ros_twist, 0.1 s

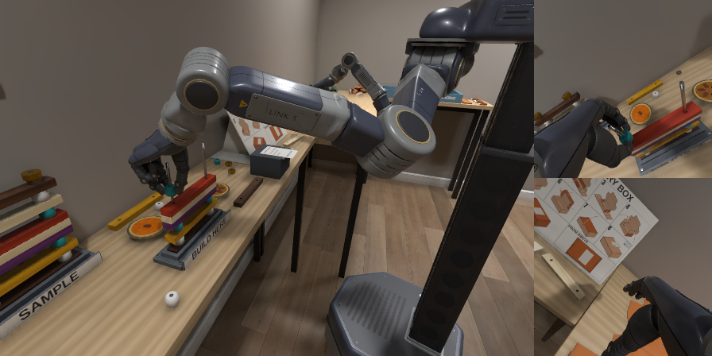R 581 -266 145, 6 0 -100, 93 35 6, 96, tips 15 -12 123, 21 106 124, 4 106 125, -13 107 122, -28 104 102. L 412 686 162, 4 -11 -99, -96 -27 -1, 15, tips 15 -32 124, 23 -61 125, 5 -62 125, -10 -43 56, -22 -41 51. Base. Camera 0 954 412, 52 -73 -44, -81 -59 2

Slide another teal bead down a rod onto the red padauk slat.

right_twist: {linear: {x: 0.000, y: 0.000, z: 0.000}, angular: {x: 0.00, y: 0.00, z: 0.00}}
right_gripper: {position: 0.096}
right_thumb: {thumb_x: 0.000, thumb_y: 0.000, thumb_z: 0.000}
right_index: {index_x: 0.000, index_y: 0.000, index_z: 0.000}
right_middle: {middle_x: 0.000, middle_y: 0.000, middle_z: 0.000}
right_ring: {ring_x: 0.000, ring_y: 0.000, ring_z: 0.000}
right_little: {little_x: 0.000, little_y: 0.000, little_z: 0.000}
left_twist: {linear: {x: 0.007, y: 0.003, z: -0.045}, angular: {x: 0.00, y: 0.00, z: 0.00}}
left_gripper: {position: 0.000}
left_thumb: {thumb_x: 0.000, thumb_y: 0.000, thumb_z: 0.000}
left_index: {index_x: 0.000, index_y: 0.000, index_z: 0.000}
left_middle: {middle_x: 0.000, middle_y: 0.000, middle_z: 0.000}
left_ring: {ring_x: 0.000, ring_y: 0.000, ring_z: 0.000}
left_little: {little_x: 0.000, little_y: 0.000, little_z: 0.000}
cmd_vel: {linear: {x: 0.000, y: 0.000}, angular: {z: 0.00}}
